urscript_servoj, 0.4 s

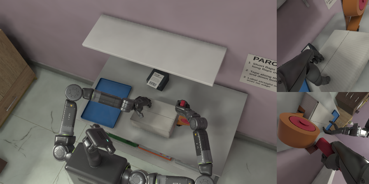R joints 117 78 -94 104 -53 42 43, 571 -305 288, 96 20 -19, -27 86 -43, 0, tips 19 60 110, 21 46 84, 4 34 79, -8 25 74, -19 28 73. L joints 125 12 -116 101 73 -50 76, 514 -62 119, 1 0 -100, -90 43 -1, 61, tips 15 -9 124, 21 -85 125, 4 -85 126, -12 -85 121, -27 -87 109. Torso joints 182. Base. Camera -232 -532 1856, 42 28 -86, 37 -92 -11
servoj([2.0469, 1.3671, -1.6372, 1.8199, -0.9234, 0.7386, 0.7514]) # right
rq_move(255) # right
set_thumb([0.019, 0.060, 0.110]) # right
set_index([0.021, 0.046, 0.084]) # right
set_middle([0.004, 0.034, 0.079]) # right
set_ring([-0.008, 0.025, 0.074]) # right
set_little([-0.019, 0.028, 0.073]) # right
servoj([2.1850, 0.2020, -2.0243, 1.7693, 1.2711, -0.8755, 1.3210]) # left
rq_move(93) # left
set_thumb([0.015, -0.009, 0.124]) # left
set_index([0.021, -0.085, 0.125]) # left
set_middle([0.004, -0.085, 0.126]) # left
set_ring([-0.012, -0.085, 0.121]) # left
set_little([-0.027, -0.087, 0.109]) # left
set_torso([0.182])
set_base([0.000, 0.000, 0.0000])

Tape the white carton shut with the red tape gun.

servoj([2.0516, 1.3642, -1.6364, 1.8153, -0.9276, 0.7501, 0.7588]) # right
set_thumb([0.019, 0.083, 0.091]) # right
set_index([0.020, 0.042, 0.078]) # right
set_middle([0.006, 0.033, 0.069]) # right
set_ring([-0.008, 0.027, 0.072]) # right
set_little([-0.016, 0.028, 0.069]) # right
servoj([2.1776, 0.2009, -2.0301, 1.7678, 1.2647, -0.8719, 1.3237]) # left
rq_move(96) # left
set_thumb([0.016, -0.009, 0.124]) # left
set_index([0.021, -0.084, 0.125]) # left
set_ring([-0.013, -0.085, 0.121]) # left
set_base([0.000, 0.000, -0.0001])
